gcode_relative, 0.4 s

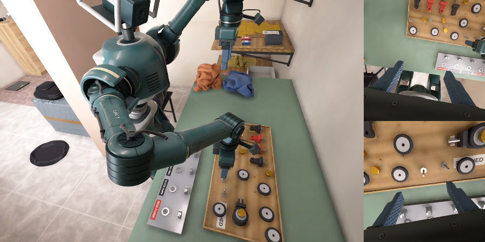R 443 -205 132, -1 1 -100, 14 -99 -1, 81. L 388 42 419, 0 0 -100, -1 -100 0, 77. Base. Camera 451 -583 703, -28 67 -68, 94 32 -7

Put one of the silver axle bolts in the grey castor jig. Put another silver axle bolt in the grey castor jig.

T1 G91 G1 X9.5 Y0.2 Z-38.1 A-0.4 B-0.1 C-0.1 S23.6
T2 G91 G1 X39.4 Y-3.8 Z-75.2 A0.2 B0.5 C-0.8 S24.0
